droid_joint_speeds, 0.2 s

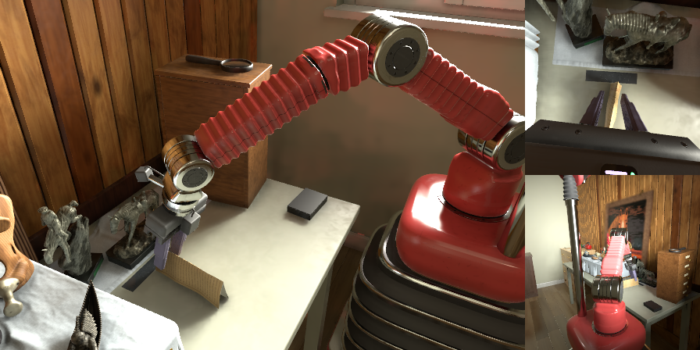R joints -45 52 69 -18 49 60, 596 495 799, 30 -2 -95, -6 -100 0, 40. Camera 124 983 1416, 38 -76 -53, -89 -46 2

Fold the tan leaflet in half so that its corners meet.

[-0.05, -0.06, 0.11, -0.03, -0.03, 0.12, 0.69]
